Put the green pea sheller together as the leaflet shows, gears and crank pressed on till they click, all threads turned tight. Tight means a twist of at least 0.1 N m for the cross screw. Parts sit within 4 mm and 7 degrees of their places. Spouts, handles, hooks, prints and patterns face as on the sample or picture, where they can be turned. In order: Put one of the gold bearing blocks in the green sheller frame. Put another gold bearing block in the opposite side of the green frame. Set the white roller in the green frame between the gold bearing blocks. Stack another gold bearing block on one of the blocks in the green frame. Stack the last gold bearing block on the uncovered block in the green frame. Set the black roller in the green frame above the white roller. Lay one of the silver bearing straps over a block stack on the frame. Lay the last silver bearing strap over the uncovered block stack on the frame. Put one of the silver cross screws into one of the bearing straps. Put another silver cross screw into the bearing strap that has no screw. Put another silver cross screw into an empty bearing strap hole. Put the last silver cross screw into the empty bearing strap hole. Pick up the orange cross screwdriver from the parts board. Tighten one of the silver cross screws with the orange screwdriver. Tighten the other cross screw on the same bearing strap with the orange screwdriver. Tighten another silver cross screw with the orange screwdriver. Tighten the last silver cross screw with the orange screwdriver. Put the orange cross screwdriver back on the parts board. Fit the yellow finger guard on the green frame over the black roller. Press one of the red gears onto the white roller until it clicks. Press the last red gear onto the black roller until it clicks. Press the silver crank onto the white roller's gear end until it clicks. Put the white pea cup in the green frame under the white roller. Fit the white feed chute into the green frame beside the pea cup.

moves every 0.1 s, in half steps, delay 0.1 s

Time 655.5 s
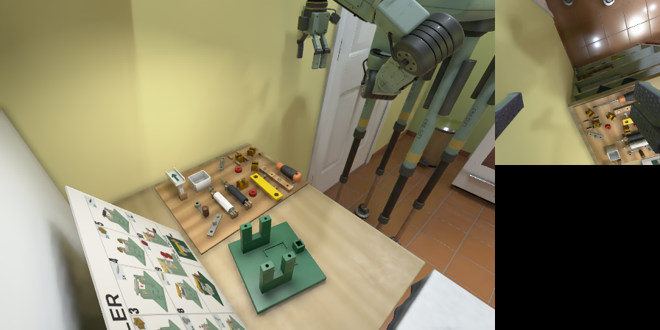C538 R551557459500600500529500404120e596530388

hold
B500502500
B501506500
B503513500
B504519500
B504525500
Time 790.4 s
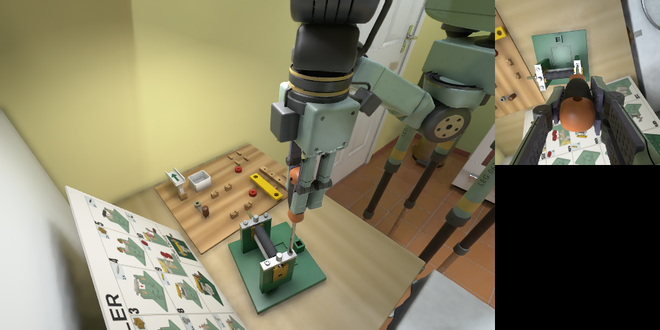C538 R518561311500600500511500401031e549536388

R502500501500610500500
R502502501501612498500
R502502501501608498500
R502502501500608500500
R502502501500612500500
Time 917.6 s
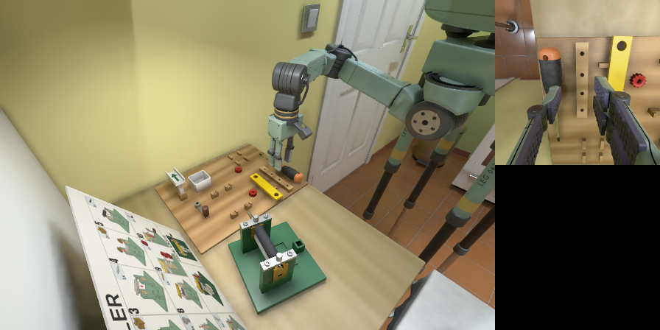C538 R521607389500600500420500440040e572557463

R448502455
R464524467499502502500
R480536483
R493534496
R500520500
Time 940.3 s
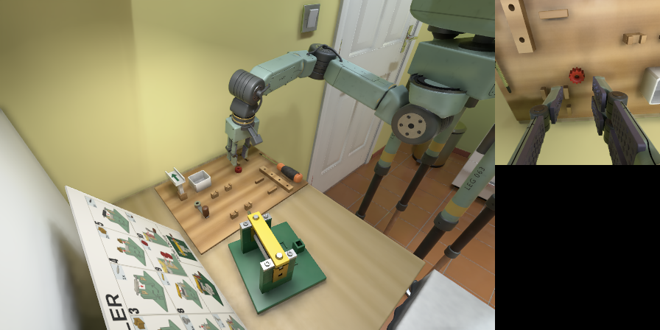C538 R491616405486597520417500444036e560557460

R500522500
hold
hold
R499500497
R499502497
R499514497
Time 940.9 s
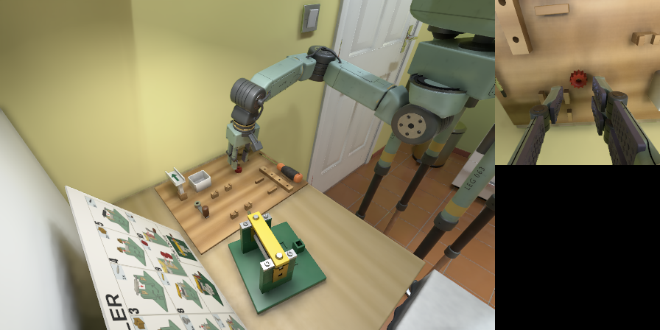C538 R491618405486597520417500444036e560558460

R499528497
R499532497
R500528500
R500516500
hold
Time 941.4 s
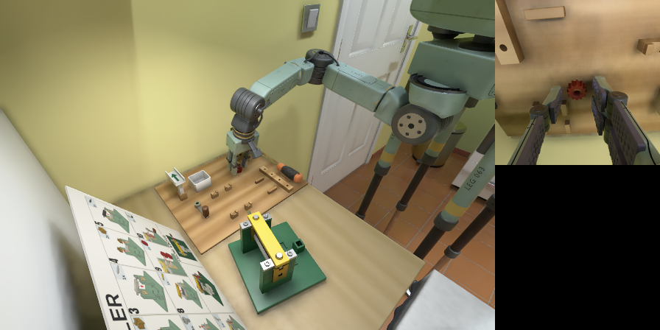C538 R491625405487597520417500444036e559561460

hold
R500500500500500500464
hold
hold
hold
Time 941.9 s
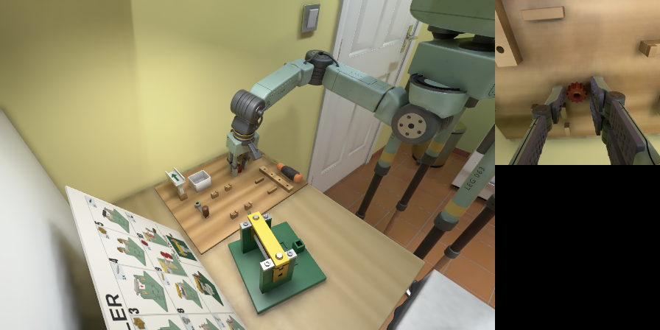C538 R491625405486597520417500444025e559561460

hold
hold
hold
hold
R500478500
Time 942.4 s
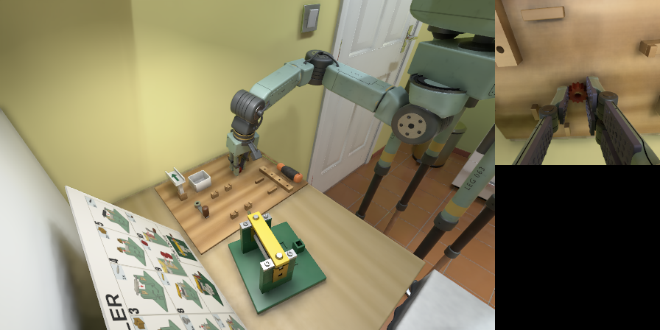C538 R491625405486597520417500444021e559561460

R500458496497500498500
R501446470479502488500
R504446442460506476500
R505456421447506468500
R505468410439508466500
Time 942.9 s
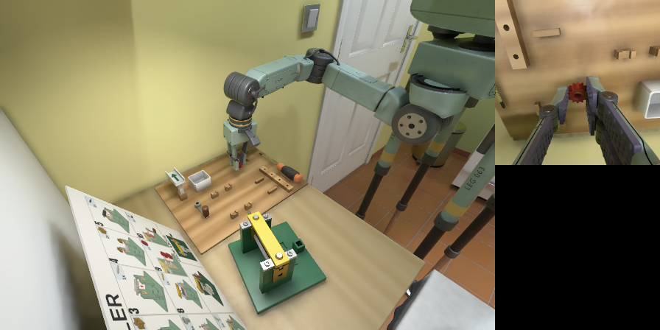C538 R492613396499600499416498447021e556563458

R506474404434508463500
R506474404432508462500
R505474405434508463500
R505472405434508463500
R504470403432510462500
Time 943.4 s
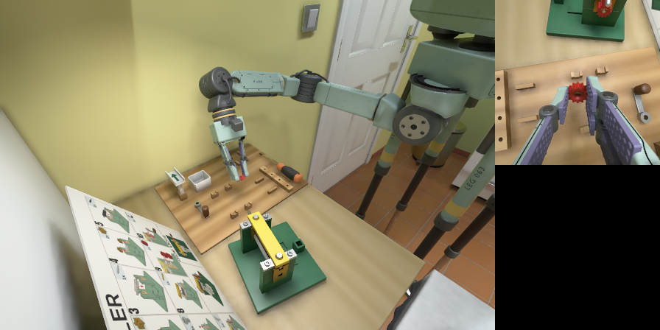C538 R493605370528576441411498454021e549584452

R505478410436510462500
R505506433451506473500
R506534459470504484500
R509534468475502487500
R512520472478500489500
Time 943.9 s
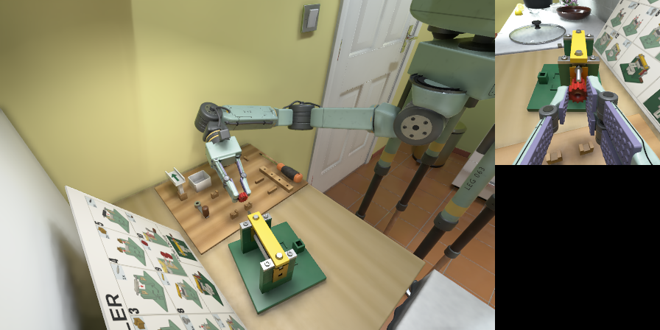C538 R494605352538533414408501460021e549606445

R507508484487500495500
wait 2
R500500500
hold
R501500498
R503500495
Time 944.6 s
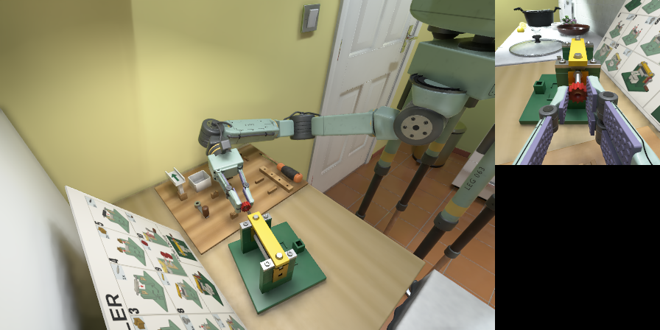C538 R496607349539525411408501460021e550610444

R504500493
R505500491
R504500489
R504500489
R505500491
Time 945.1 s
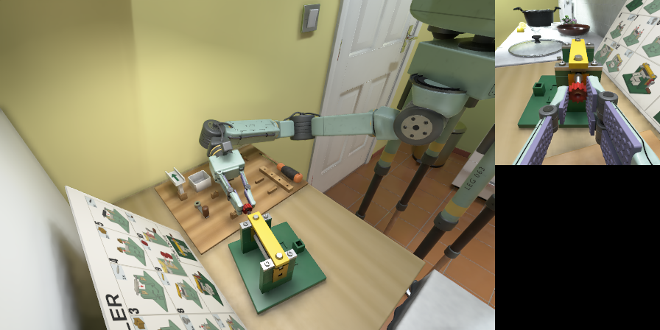C538 R497607346539525411409501460021e550611443

R505500491
R503500490e499496502
R503500490498500499500
R505500491
R505500491
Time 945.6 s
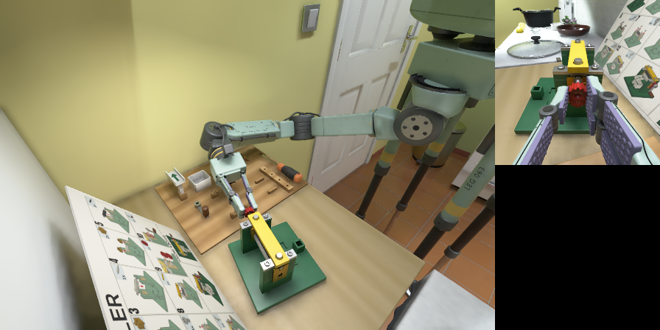C538 R498607344539524411408501460021e550611443

R503500490
R503500490
R503500490
R503500490
R505500491
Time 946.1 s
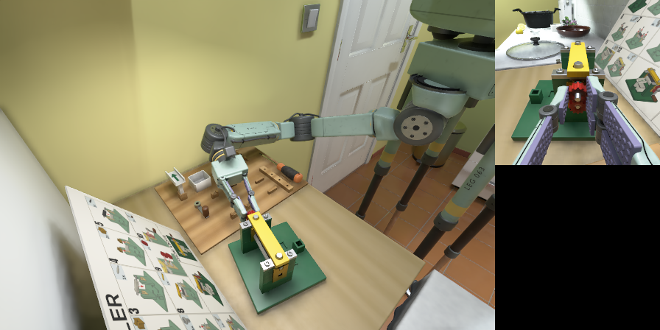C538 R499607341539524411408501460021e550611442

R505500491
R505500491
hold
R500500500
hold
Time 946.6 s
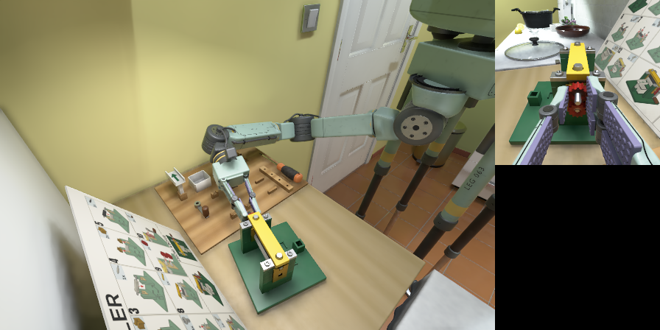C538 R499607340539524411408501460021e550611442

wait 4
R500500504
R497500510
hold
hold
hold
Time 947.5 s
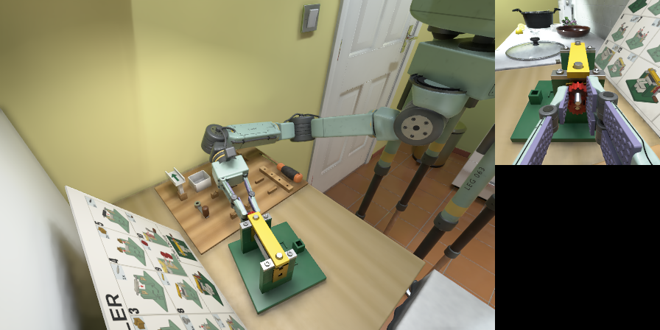C538 R499607341539524411408501460021e550611442

R500500500
R502500497
hold
R501500498500500500511
hold
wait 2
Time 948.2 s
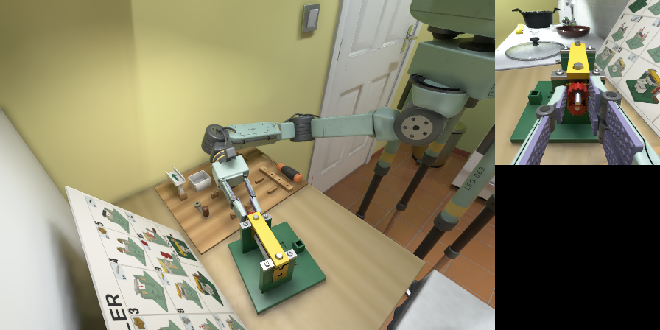C538 R499607341539524411408501460032e550611442

hold
hold
R493498516505500503500
R484498535515500506500
R478494549532500512500
R474494552549504515500
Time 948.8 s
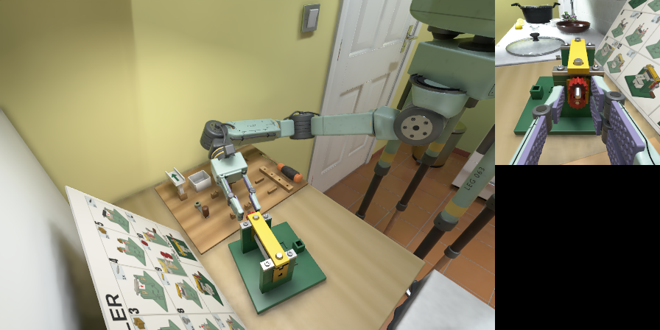C538 R497607346538533414408501460032e548604445

R472496539551518500500
R474500524545534480500
R475502515538542471500
R474502512536544470500
R475502511536546468500
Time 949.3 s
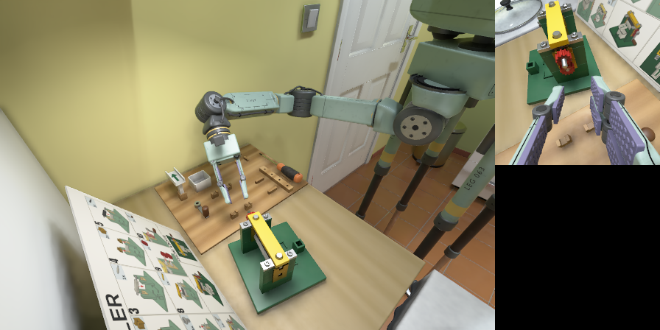C538 R490606354525564427404526489032e547583449

R475504511536546468500
R475504511536546468500
R475502511535548469500
R475502511532548470500
R475502511532550470500e488436470
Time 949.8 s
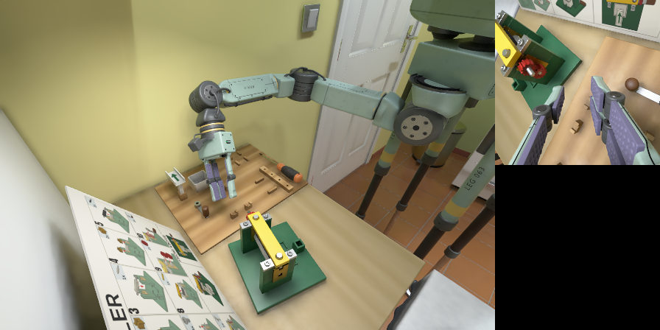C538 R483607357518579442423548542032e544567445

R475502511532552470500e491442469
R475500511529554471500
R474502512527556474500
R474502512526556476500
R475502511526558476500
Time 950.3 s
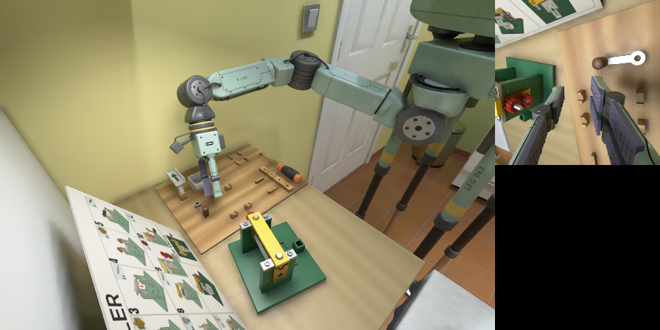C538 R476608361515589456470546583032e541554436

R475502511525558478500
R475502511523558481500
R475502511523560481500
R475502511522560483500
R475502511522560483500
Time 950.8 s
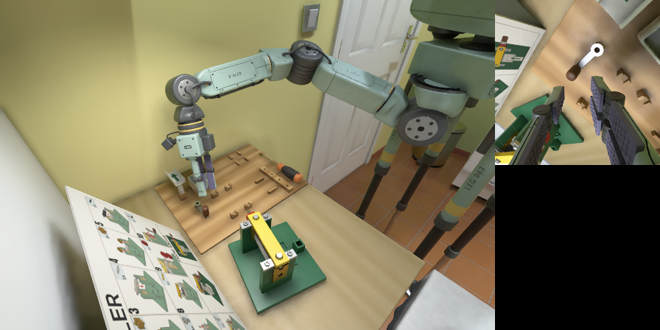C538 R469608364513594469530526592032e539547427

R475502511522560483500
R476504509521558484500
R479518508518550485500
R484532507513540489500
R491540504509524493500
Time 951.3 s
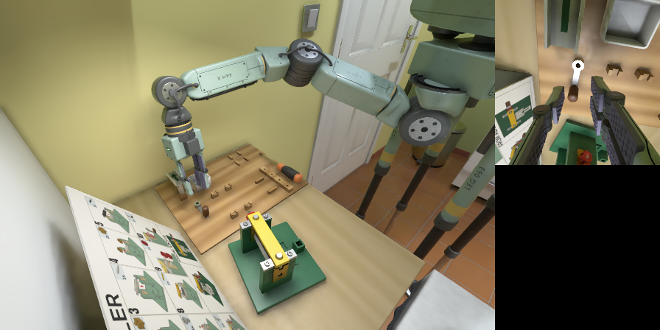C538 R462611366515597479574503567032e535548417

R496538502
R500522500502500501500
hold
R500500500
hold
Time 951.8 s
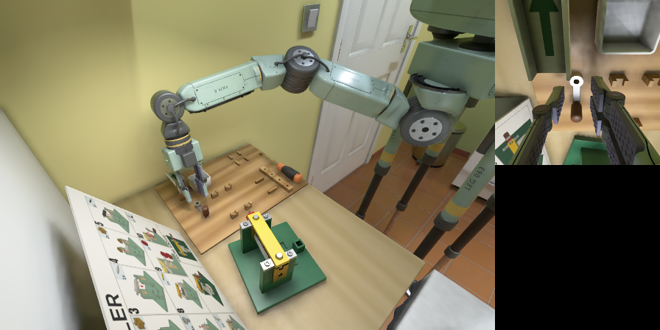C538 R462617367515597481579500561032e534550416

R500504500
R501516498
R499528497500502500500
R498534499
R500530500
